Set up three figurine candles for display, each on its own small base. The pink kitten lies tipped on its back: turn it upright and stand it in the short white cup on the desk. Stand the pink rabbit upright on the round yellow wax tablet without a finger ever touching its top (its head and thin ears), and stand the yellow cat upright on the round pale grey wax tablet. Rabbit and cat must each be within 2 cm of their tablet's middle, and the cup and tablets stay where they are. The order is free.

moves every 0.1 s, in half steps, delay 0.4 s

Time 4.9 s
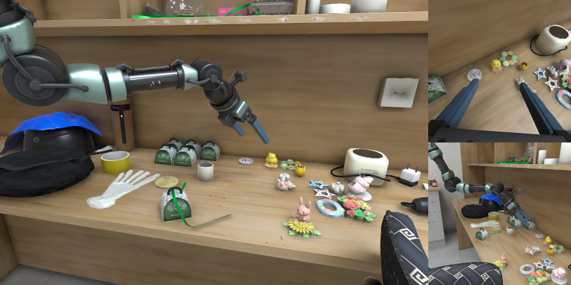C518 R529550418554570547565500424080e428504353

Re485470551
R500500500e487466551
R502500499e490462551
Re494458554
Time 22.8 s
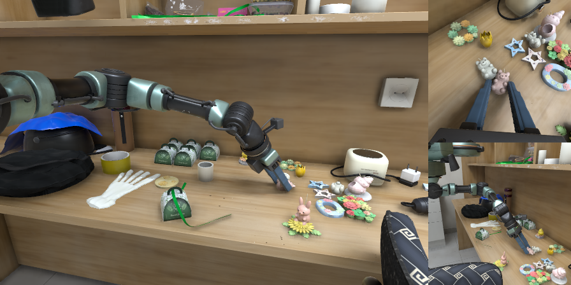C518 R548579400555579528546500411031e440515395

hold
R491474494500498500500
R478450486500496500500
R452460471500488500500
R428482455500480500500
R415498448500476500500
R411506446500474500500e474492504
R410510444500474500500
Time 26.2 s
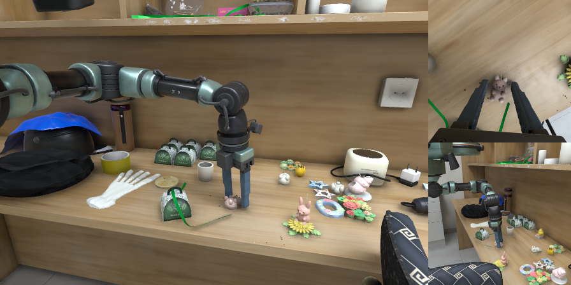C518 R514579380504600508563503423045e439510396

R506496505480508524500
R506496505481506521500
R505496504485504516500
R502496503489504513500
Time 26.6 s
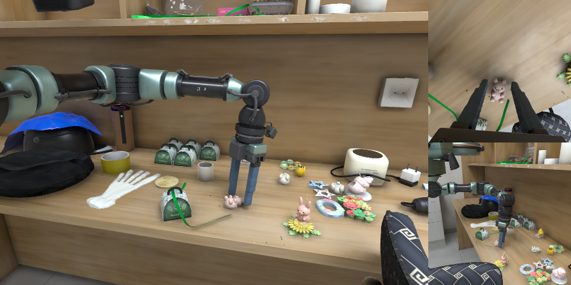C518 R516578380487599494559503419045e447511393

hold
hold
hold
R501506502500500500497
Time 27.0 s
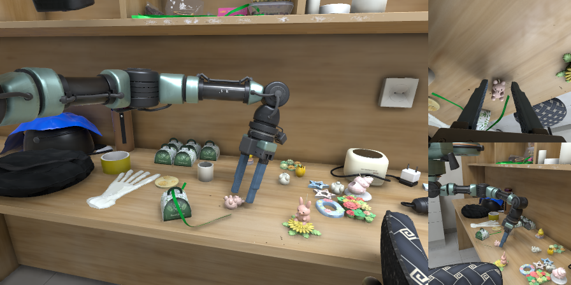C518 R517577381471594481554500416045e460513386

R501512502
R501516502500500500497
R500514500500500500497
R500506500500500500496
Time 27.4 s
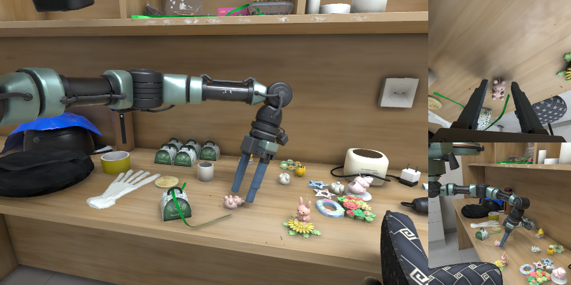C518 R517577381470593480554500416043e461514385

hold
R500500500500500500497
hold
R500500500500500500497
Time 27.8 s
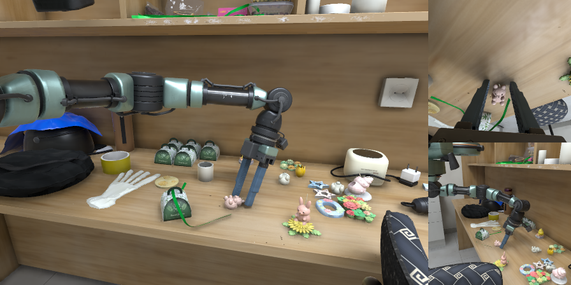C518 R517580382470593480554500416036e461515385

hold
R500500500500500500497
hold
R500500500500500500497
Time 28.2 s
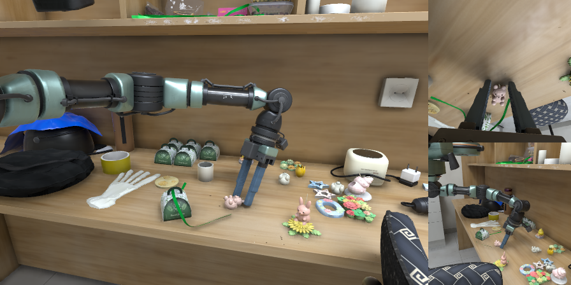C518 R517580382470593480554500416030e461515385

hold
R500500500500500500497
hold
R500500500500500500497
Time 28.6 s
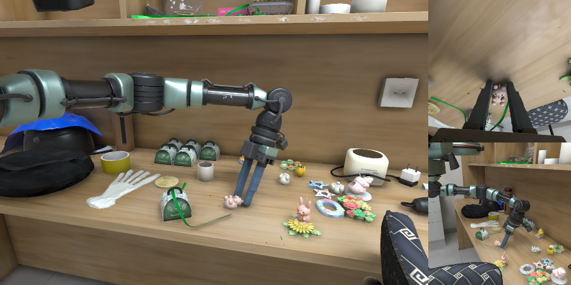C518 R517580382470593480554500416025e461515385

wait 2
R503474500505500494500e485476511
R504448502511498485500e465460523
R502434506515498479500e453458527
R500434510515500477500e449454525
R498444514517500476500
R494456519518498474500
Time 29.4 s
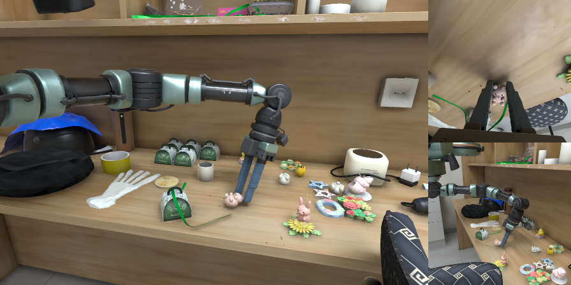C518 R517576382473595483554500416025e460513386

R489472523518498474500
R484486526517500473500
R482494530519500472500
R481498531519500472500
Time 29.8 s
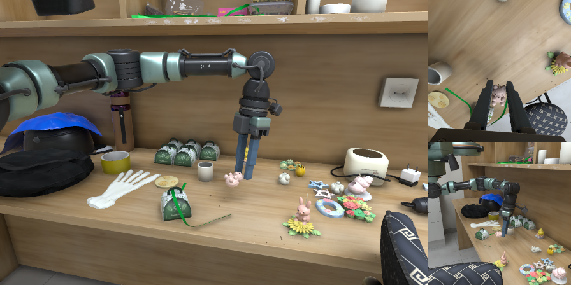C518 R517562385494600497555501417025e445502393

R481498531519500472500e423498509
R479498532520498473500e425502505
R478498531520498473500e427508501
R479498530519500472500
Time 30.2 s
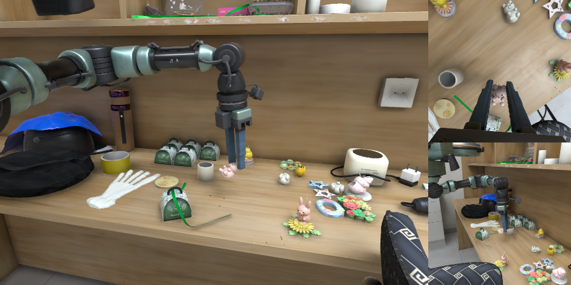C518 R513560391516598512556501417025e429502397

R481496531519500472500
R481496531519500472500
R479496530519500472500
R478494531520498473500
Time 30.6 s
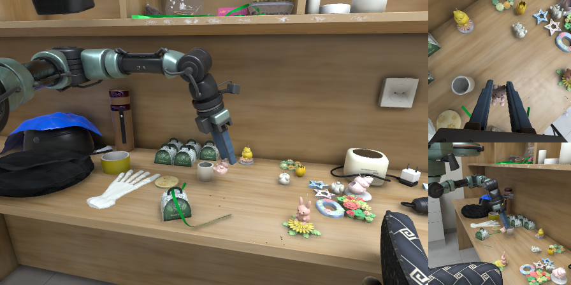C518 R509560397534591525556501417025e416502398

R478494531520498473500
R478494531519500472500
R477494529519500472500
R477494529520498473500
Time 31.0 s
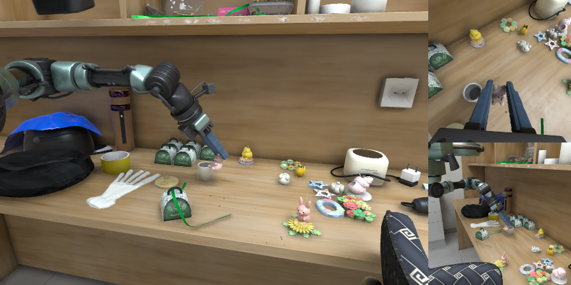C518 R504558405554575539557501418025e395511395

R480492527518498474500
R482494523516500478500
R485500516513500483500
R491504511509500489500
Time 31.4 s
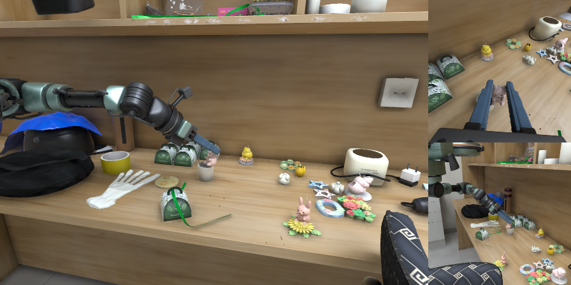C518 R499557412568555548558500418025e380523387

R496504505
R498502501
hold
hold
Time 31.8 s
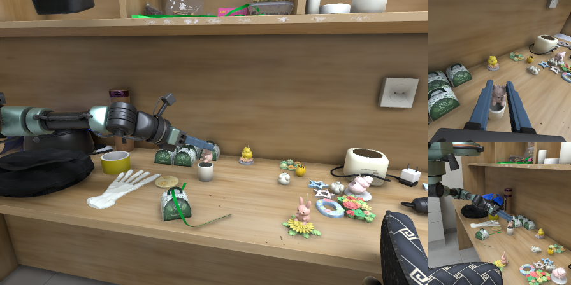C518 R496557415575540553558500418025e373533379

R500510500
R500520500
R500528500
R500530500
R500530500
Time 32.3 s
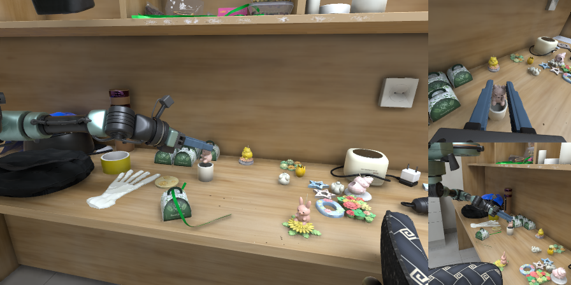C518 R496558416575540553558500418025e373534378

R500528500
R500524500
R500520500
R500512500
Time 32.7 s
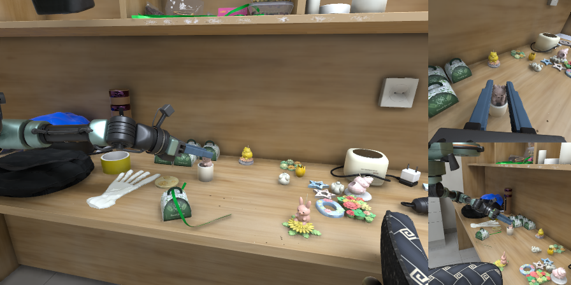C518 R496563416575540553558500418025e373538377

R500504500500500500517
hold
hold
hold
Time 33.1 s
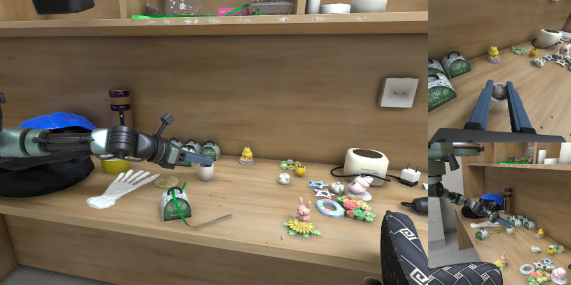C518 R496568416575540553558500418025e373541375

hold
hold
R487480489
R481462477500500500527
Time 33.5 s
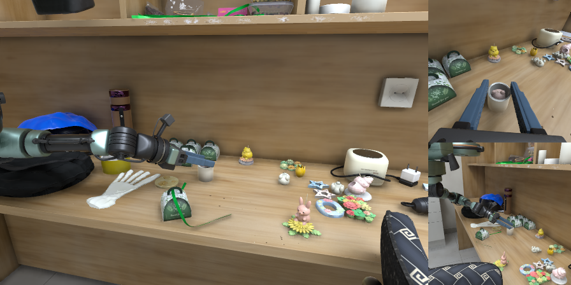C518 R496568416575540553558500418042e373542375

R496462456497498502500e499486506
R520472436493498507500e532502527
R542490425493498510500
R557506425493498510500
R562510426493496510500
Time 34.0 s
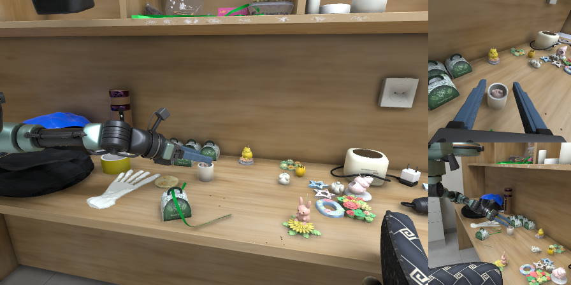C518 R494562410574541553558500419066e371538375

R561512427491496511500
R559512425491498511500
R561512427491498511500e632524516
R561512424490496510500
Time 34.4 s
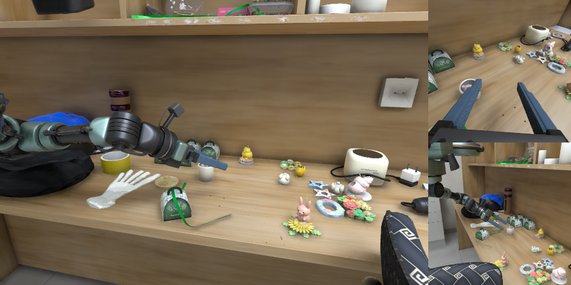C518 R505562394570549552560500420069e390543386

R561512424493496510500
R561512424493498510500
R561512424491498511500
R559510425491498511500
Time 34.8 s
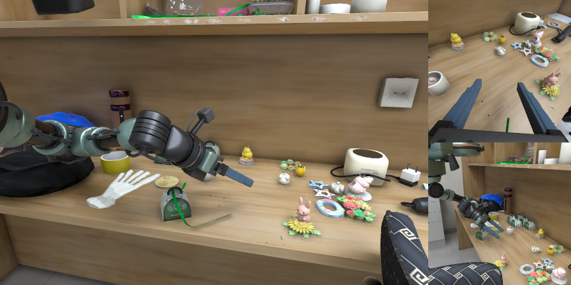C518 R516564379565558550561500421069e412546390

R554508431491500509500
R543508447495500506500
R530506463495500504500
R516502481498500501500
